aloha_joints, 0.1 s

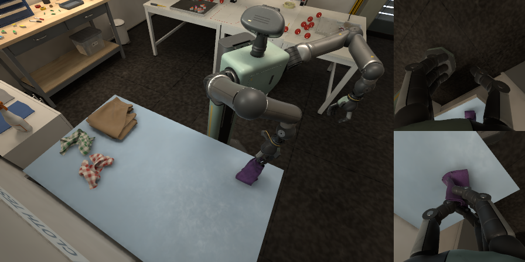R joints 124 18 -124 125 -67 19 109, 402 -145 962, -4 -23 -97, 18 96 -23, 0, tips 0 -7 145, 23 -4 144, 0 11 148, -23 -5 144. L joints 146 73 -143 121 -84 12 -62, 406 420 994, 0 0 -100, 97 -23 0, 43, tips 0 31 145, 23 -30 146, 0 -30 147, -23 -30 147. Torso joints 727. Base. Camera 649 -659 1824, -53 29 -80, 48 88 0
[2.546, 1.280, -2.496, 2.110, -1.468, 0.217, -1.079, 0.34, 0.000, 0.031, 0.145, 0.023, -0.030, 0.146, 0.000, -0.030, 0.147, -0.023, -0.030, 0.147, 2.159, 0.309, -2.167, 2.176, -1.169, 0.326, 1.899, 0.00, 0.000, -0.007, 0.145, 0.023, -0.004, 0.144, 0.000, 0.011, 0.148, -0.023, -0.005, 0.144, 0.727, 0.000, 0.000, 0.000]

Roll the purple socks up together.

[2.546, 1.280, -2.496, 2.109, -1.468, 0.217, -1.081, 0.35, 0.000, 0.031, 0.145, 0.023, -0.030, 0.146, 0.000, -0.030, 0.146, -0.023, -0.029, 0.146, 2.126, 0.224, -2.161, 2.130, -1.187, 0.336, 1.915, 0.00, 0.000, 0.002, 0.140, 0.023, -0.005, 0.144, 0.000, 0.001, 0.144, -0.023, -0.005, 0.144, 0.727, 0.000, 0.000, 0.000]
